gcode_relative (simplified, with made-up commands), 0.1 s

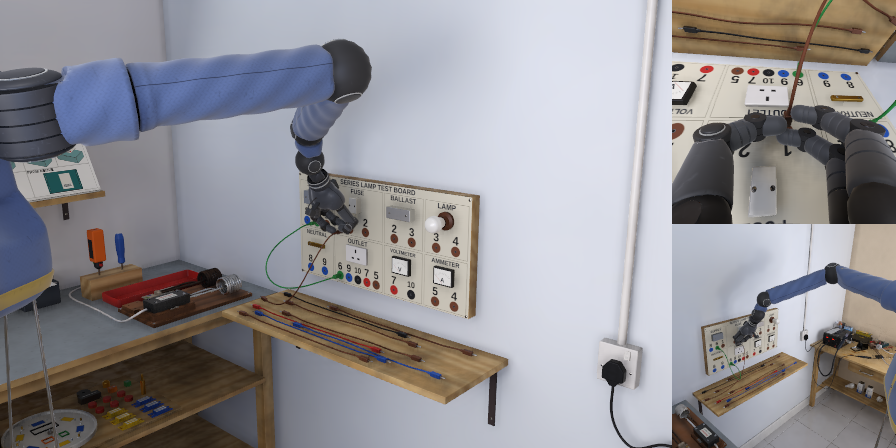R 997 -460 1090, 54 -14 -83, 38 92 9, 0, tips 0 -8 158, 15 17 162, -15 2 158. Base. Camera -832 -1058 1577, 92 31 -24, 32 -95 -1

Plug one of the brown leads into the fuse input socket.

G91 G1 X3.5 Y-0.9 Z-0.5
M100 (thumb) 0.0 -1.0 0.5
M100 (index) 0.0 1.0 0.5
M100 (middle) 0.0 0.9 0.9
